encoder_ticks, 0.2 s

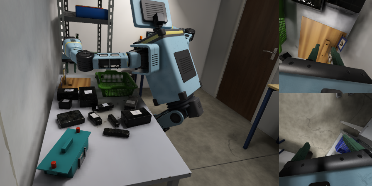R joints 27 108 17 121 -69 90 -146, 384 -416 976, 0 0 -100, 0 100 0, 110. L joints 112 55 -71 82 83 -100 -9, 574 404 882, -1 -1 -100, 56 83 -1, 40. Torso joints 333. Base. Camera -540 1186 1343, 49 -76 -41, -81 -58 11
2355,3275,2239,3424,1263,3076,392,110,3326,2674,1243,2981,2997,905,1949,40,333,0,0,2048

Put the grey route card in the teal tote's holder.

2357,3275,2239,3424,1263,3076,391,110,3350,2579,1228,2871,2974,909,1952,40,332,0,0,2048
